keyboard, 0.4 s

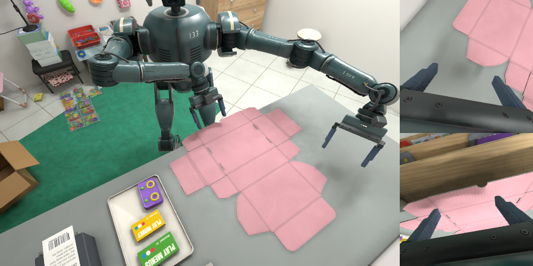R 38 615 539, 31 85 -43, 85 -4 53, 110. L 472 576 348, -33 81 -48, -74 9 66, 110. Base. Camera 661, -1 79 61, 100 2 0

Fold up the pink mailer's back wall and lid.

R> d2 f21 w2 L> d1 f23
